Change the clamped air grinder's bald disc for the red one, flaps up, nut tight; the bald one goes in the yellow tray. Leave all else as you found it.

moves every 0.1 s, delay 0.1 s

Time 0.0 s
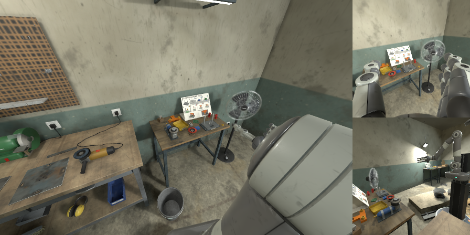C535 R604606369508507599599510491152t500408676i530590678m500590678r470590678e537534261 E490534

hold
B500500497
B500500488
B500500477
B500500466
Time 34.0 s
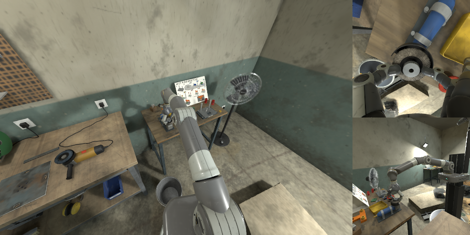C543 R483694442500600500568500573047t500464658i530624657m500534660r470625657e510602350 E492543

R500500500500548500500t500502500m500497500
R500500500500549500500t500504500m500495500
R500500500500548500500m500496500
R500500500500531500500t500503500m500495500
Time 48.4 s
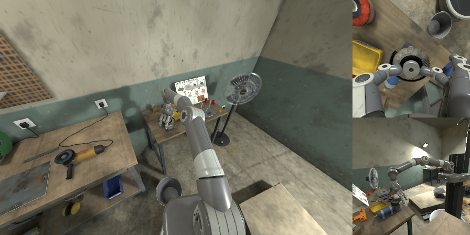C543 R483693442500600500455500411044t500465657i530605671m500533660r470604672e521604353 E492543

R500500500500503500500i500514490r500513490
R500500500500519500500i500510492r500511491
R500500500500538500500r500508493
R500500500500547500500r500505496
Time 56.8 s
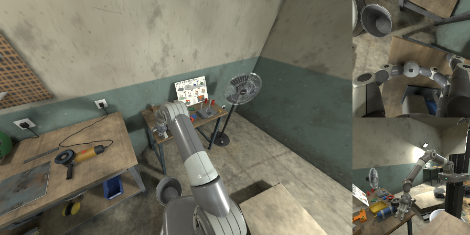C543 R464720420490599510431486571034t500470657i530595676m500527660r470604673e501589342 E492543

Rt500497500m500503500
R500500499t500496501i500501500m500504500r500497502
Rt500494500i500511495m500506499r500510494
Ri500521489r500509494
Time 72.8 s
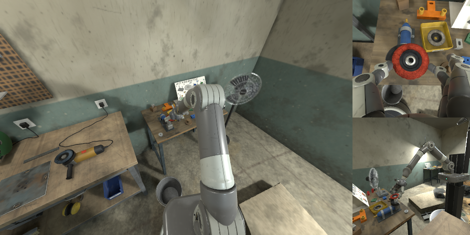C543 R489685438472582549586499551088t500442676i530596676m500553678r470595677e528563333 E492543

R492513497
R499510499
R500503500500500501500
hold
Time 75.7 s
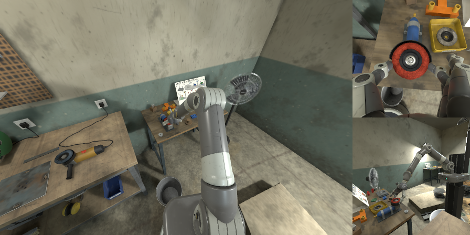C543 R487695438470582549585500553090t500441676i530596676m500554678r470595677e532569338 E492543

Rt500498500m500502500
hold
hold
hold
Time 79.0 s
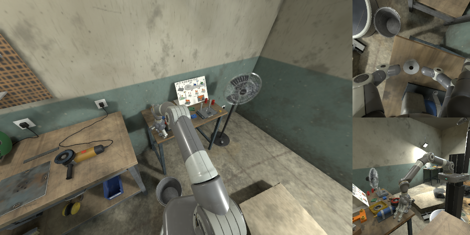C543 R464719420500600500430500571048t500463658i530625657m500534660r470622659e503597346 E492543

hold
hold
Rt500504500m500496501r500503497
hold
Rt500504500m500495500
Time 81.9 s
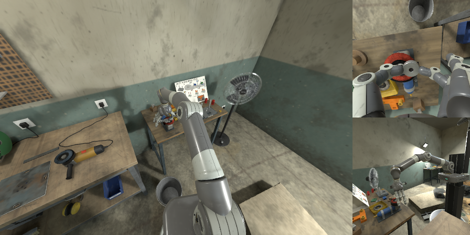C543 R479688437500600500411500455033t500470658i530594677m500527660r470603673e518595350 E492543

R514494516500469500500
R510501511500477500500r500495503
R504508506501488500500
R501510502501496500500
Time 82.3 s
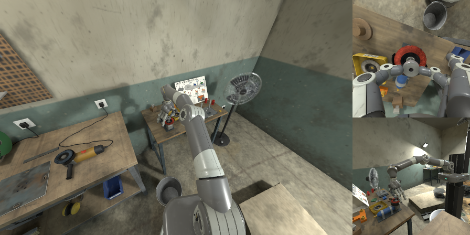C543 R483688442500600500432500427033t500470658i530594677m500527660r470598675e520601352 E492543

hold
hold
hold
hold
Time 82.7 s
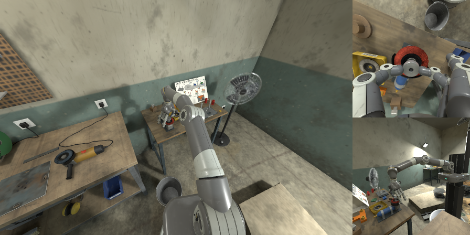C543 R483690442500600500432500426033t500470658i530594677m500527660r470597676e520602352 E492543

R500500500
R500501499500497500500
R500502499500495500500
R500503500500496500500
R500504500
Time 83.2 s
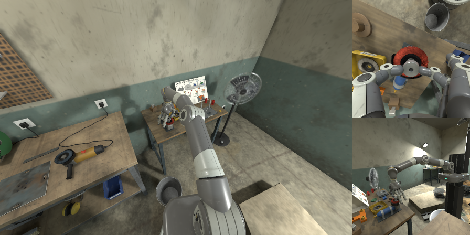C543 R483690442500600500436500423033t500470658i530594677m500527660r470597676e520602352 E492543

R500505500
R500505500
R500505500
R500504500
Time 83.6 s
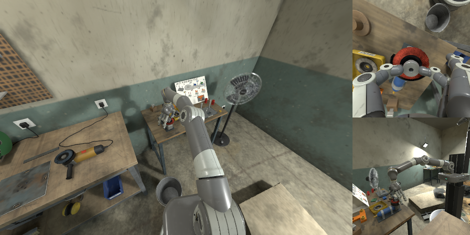C543 R483693442500600500436500423033t500470658i530594677m500527660r470597676e520603353 E492543

hold
Rt500508497m500488495r500500499
Rm500487495
Rm500486494
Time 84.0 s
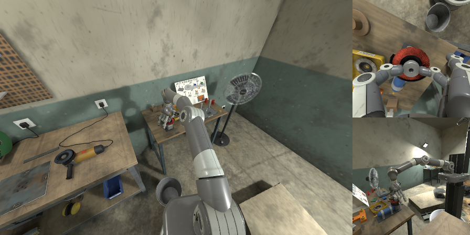C543 R483693442500600500436500423033t500471657i530594677m500527660r470596676e520603353 E492543

Rr500498501
hold
R500502499500504500500
R500503499499523500500e490499498
R500503499499543500500e480496495
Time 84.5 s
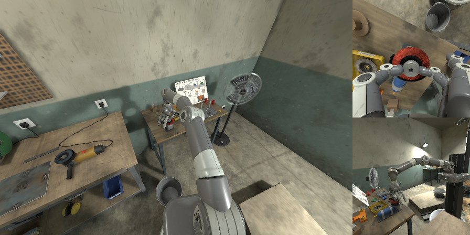C543 R483693442500600500431500428033t500471657i530594677m500527659r470595676e518603352 E492543

R500502500500550500500e479495495
R501502500500550500500t500509497m500485495
R501502499500550500500
R500502499500550500500
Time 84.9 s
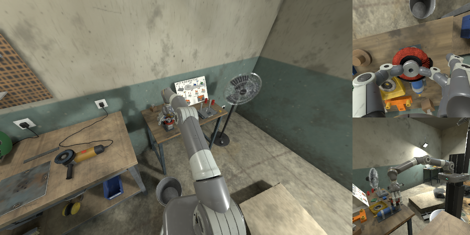C543 R483693443500600500400500494033t500471657i530594677m500527659r470594677e512601351 E492543

R500502499500550500500m500485494
R500502499500551500500
R500502499499551500500
R500502499499551500500m500486495
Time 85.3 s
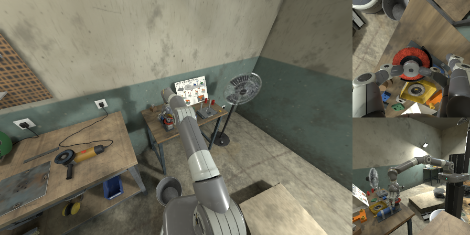C543 R483693442500600500424500565033t500471657i530594677m500527659r470594677e510602350 E492543

R500502499500552500500
R500502499500552500500
R499502499500551500500
R499503500500551500500
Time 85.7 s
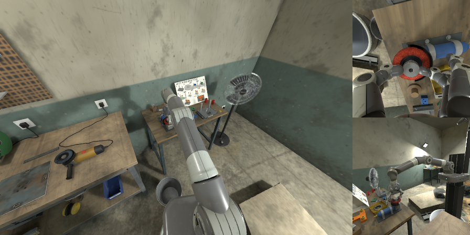C543 R484694442500600500492500600033t500471657i530594677m500527659r470594677e507602349 E492543

R500502500500552500500t500508497m500487495
R499502500500552500500
R499503500500551500500
R500502500500551500500
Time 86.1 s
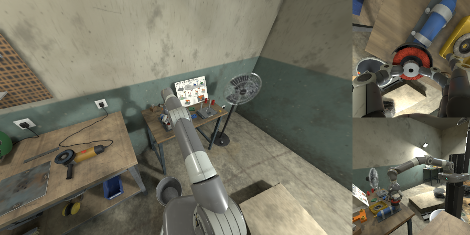C543 R483694442500600500565500576033t500471657i530594677m500527659r470594677e504602348 E492543

R499502500500552500500
R499502500500552500500
R500502500500551500500
R500502500500551500500
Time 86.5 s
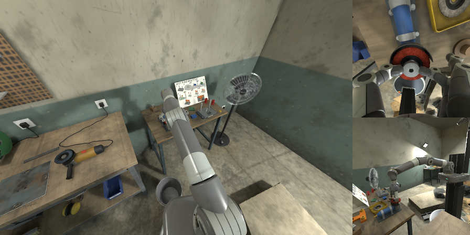C543 R483694442500600500600500507033t500471657i530594677m500527659r470594677e501603347 E492543

R500502500500552500500
R500502500500551500500
R500503500500551500500t500507498m500488496
R500503500500552500500t500503499m500494498
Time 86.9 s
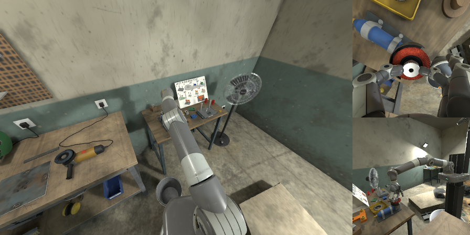C543 R483694442500600500576500435033t500471657i530594677m500527659r470594677e498604347 E492543

R500503500500551500500t500499500m500500501
R500503501500538500500t500498500m500501500
R500502500500517500500t500497500m500503500
R501502500t500496500m500503499
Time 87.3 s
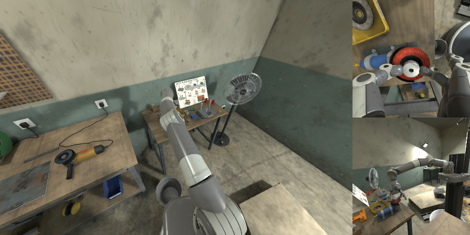C543 R483694442500600500522500402036t500469657i530594677m500529660r470594677e496606346 E492543

Rt500494501i500511494m500506500r500511494
Rt500496500i500519490r500519490
Ri500524486m500503501r500524485
Rt500499500i500517488r500516489
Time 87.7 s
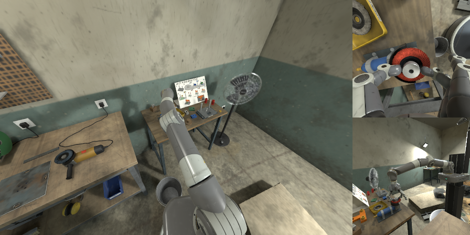C543 R483694442500600500522500402046t500464657i530608670m500534660r470608670e496606346 E492543

R500500500500486500500i500509493
R500500500500465500500i500508493
R500499500500453500500i500508493r500505496
R500499500500450500500i500505496r500506495
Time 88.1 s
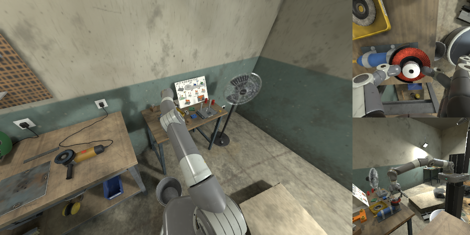C543 R483695442500600500554500416047t500464657i530620661m500534660r470614666e498605346 E492543

R500499500500449500500i500504496
R500499500499449500500i500503497r500505496
R501500500499449500500i500502498r500505496
R501500500500450500500r500505496
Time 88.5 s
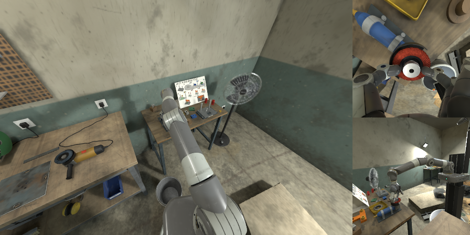C543 R483694442500600500598500479047t500464657i530624657m500534660r470618663e501604348 E492543

R500500499500450500500r500505495
R500499499500449500500r500504496
R500499500500449501500
R500499500500450500500r500505496
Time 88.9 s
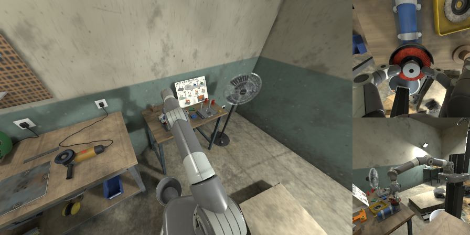C543 R483694442500600500584500555047t500464657i530625657m500534660r470620661e504602348 E492543

R500500500500450500500
R500500500499449500500
R501500500500449500500r500501499
R500500500500450500500
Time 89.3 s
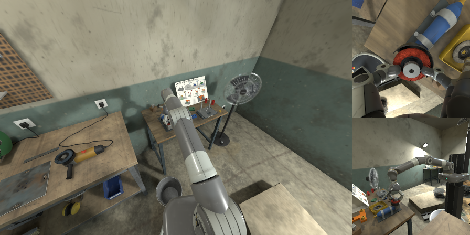C543 R484694442500600500521500598047t500464657i530625657m500534660r470625657e507601349 E492543

R500499500500450500500
R500499500500449500500
R500499500500449500500
R500499500500450500500
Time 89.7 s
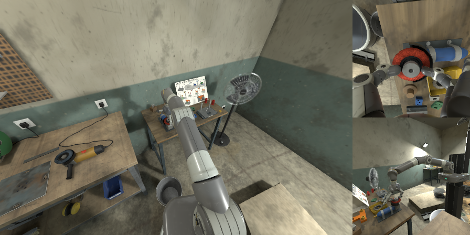C543 R483694442500600500445500584047t500464657i530625657m500534660r470625657e510601350 E492543

R501500500500450500500
R500500500500449500500
R500499500500450500500
R500499500500451499500
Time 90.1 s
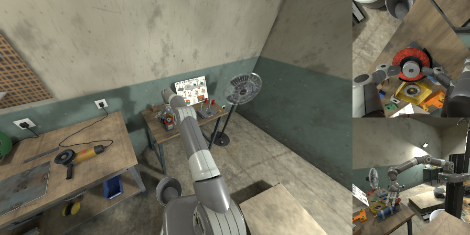C543 R483694442500600500402500520047t500464657i530625657m500534660r470625657e512601351 E492543

R500500500500452499500
R500500500500452500500
R501500500500452500500t500504501m500496500
R500500500500452500500
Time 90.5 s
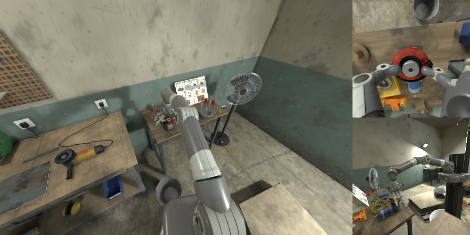C543 R483693442500600500415500448047t500464657i530625657m500534660r470625657e515602351 E492543

R499500499500460500500t500504500m500495500
R500500500500479500500t500506500m500495500
R501499500500502500500t500506500m500495500
R500500500500527500500t500504498i500498502m500494497r500498501
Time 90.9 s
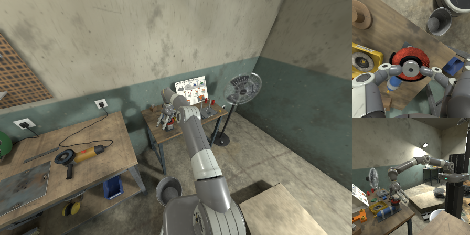C543 R483693442500600500447500415037t500468658i530625657m500529660r470625657e515602351 E492543

R500500500500543500500t500509495i500493506m500484492r500495504
R500500500500549500500t500515492m500475486r500493506
R500499500500549500500t500514493i500493506m500477488r500492506
R500499500500549500500t500514494i500492506m500477489r500492506
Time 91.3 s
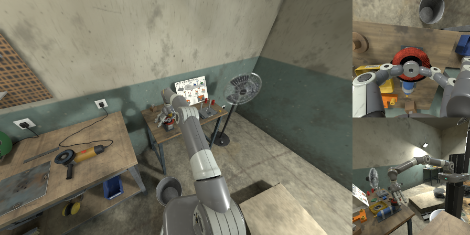C543 R483694442500600500407500464032t500471657i530619662m500527659r470619661e513602351 E492543

R500499500500549500500t500513495i500492506m500480491r500492506
R500499499500549500500t500512496i500492506m500481492r500492505
R500499499500550500500t500511496i500492505m500482493r500492505
R500499500500551500500t500510496i500492505m500483493r500492505
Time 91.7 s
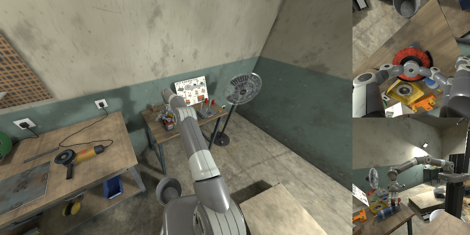C543 R483694442500600500408500539032t500471657i530611668m500527659r470609668e511602350 E492543

R500499500500551500500t500509496m500485493r500492505
R499499500500550500500t500508496i500494503m500486494r500492505
R499500500500550500500t500508497m500487495r500493504
R500500500501551500500t500507497i500495502
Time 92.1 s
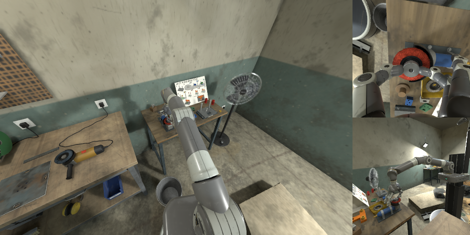C543 R483694442500600500462501593033t500471658i530602673m500527660r470600674e508602350 E492543

R500499500501551500500i500495502m500488495
R500499500500551500500i500495502
R500500500500551500500i500496502r500499500
R499500500500551500500
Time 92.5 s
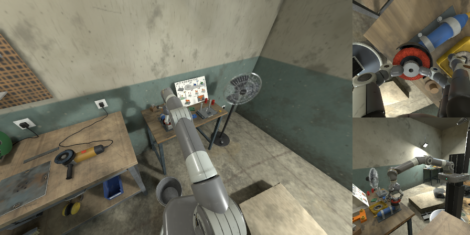C543 R483694442500600500539500592033t500471658i530597675m500527660r470597676e505602349 E492543

R500499500500551500500
R500500500500550500500r500498501
R500500500501550500500
R500499500500551500500
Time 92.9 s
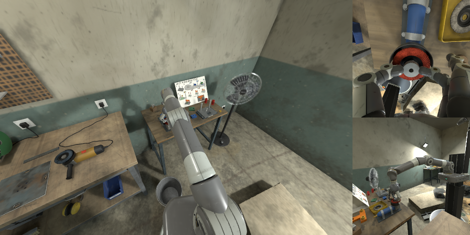C543 R483694442500600500593500538033t500471657i530595676m500527660r470596676e502603348 E492543

R500499500500551500500
R500500500500551500500
R500500500500551500500
R500500500500551500500
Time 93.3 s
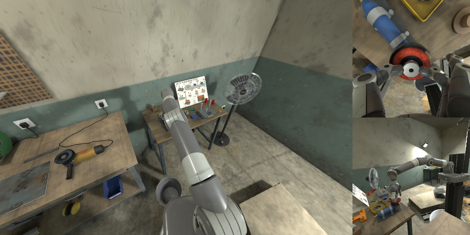C543 R483694442500600500592500460033t500471657i530595676m500527660r470595677e500604347 E492543

R500500500500551500500t500505498m500491496
R500500500500550500500t500502499m500497499
R500499500500547499500t500499500m500501500
R500499500500529499500t500498500m500502500
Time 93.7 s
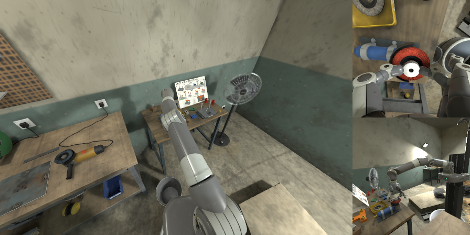C543 R483694442500600500538500407034t500470658i530595676m500528660r470595677e497606346 E492543

R500500500500510500500t500497500m500503500
Rt500495500m500504499
Rt500494500i500515492m500505500r500515492
Rt500496500i500517491m500503500r500519490
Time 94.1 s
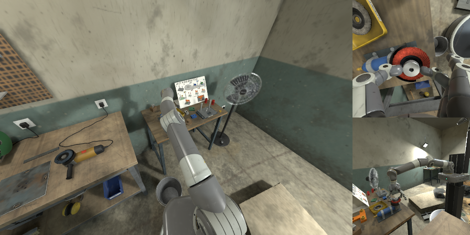C543 R483694442500600500521500402041t500467658i530595676m500531660r470595677e497606346 E492543

Ri500521487r500519489
R500500500500496500500i500515489r500514490
R500500500500478500500i500513490r500512490
R500500500500459500500
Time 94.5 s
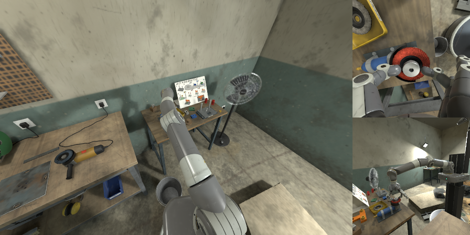C543 R483694442500600500528500404046t500464657i530617663m500534660r470616664e497606347 E492543

R501500500500450500500i500505496r500509492
R500499500500449500500r500505496
R500499500500449500500r500505496
R500500500500449500500r500504496
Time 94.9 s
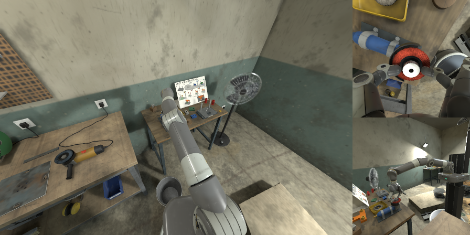C543 R483694442500600500586500450046t500464657i530624657m500534660r470622659e500604347 E492543

R500500499500450500500r500502498
R500500499500450501500r500502498
R500499500500449501500r500503497
R501499501500449500500
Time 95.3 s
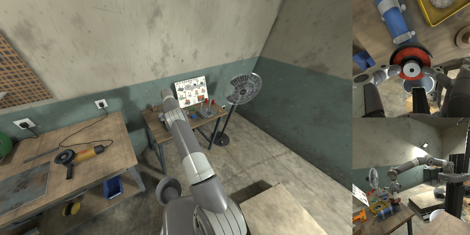C543 R483694442500600500597500525046t500464657i530624657m500534660r470622659e503602348 E492543

R500500500500449500500
R500500499500450500500
R500500499500450500500r500504496
R500500500500449500500
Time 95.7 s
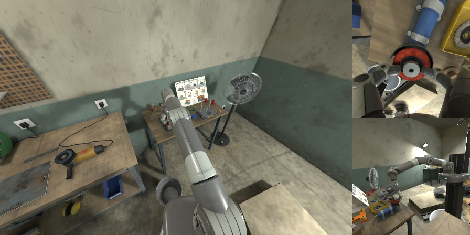C543 R483694442500600500550500586046t500464657i530624657m500534660r470622659e506601349 E492543

R500500501500449500500
R500499500500450500500
R501500500500450499500
R501500500500450499500
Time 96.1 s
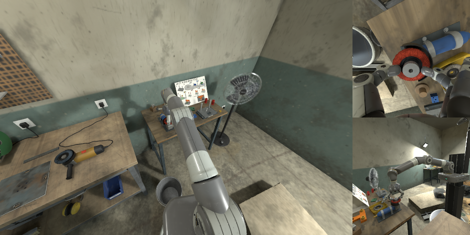C543 R483694442500600500474500597046t500464657i530624657m500534660r470622659e509601349 E492543

R500500500500449500500
R500499500500449500500
R500499500500450500500
R500500500500450500500
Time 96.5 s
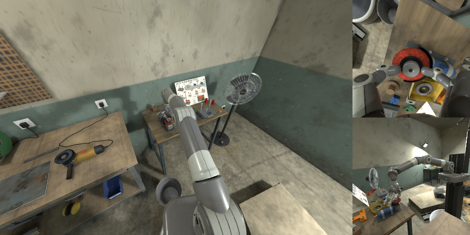C543 R483694442500600500413500549046t500464657i530624657m500534660r470622659e511601350 E492543

R501500500500450500500
R500500500500451500500
R500500500500452500500
R500500500500452499500t500501500m500498500r500503498
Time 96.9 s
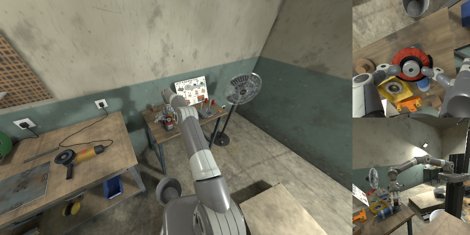C543 R483694442500600500403500475046t500464657i530624657m500534660r470622659e514601351 E491543

R500500500500452499500t500504500m500495500
R500500499500453500500
R500500499500467500500m500495500
Rt500506500m500495500
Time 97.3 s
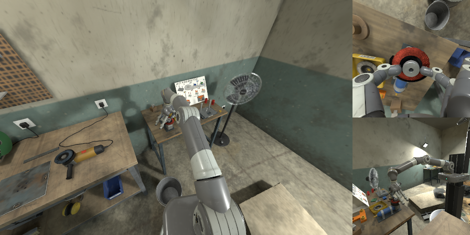C543 R483694442500600500443500418039t500467657i530624657m500529660r470624657e516601351 E492543

R500500500500513500500m500500501
R500500500500535500500t500501500m500498499
R500500500499546500500t500507497i500498502m500486494r500495504
R500501500500549500500t500513494i500494505m500475487r500493506
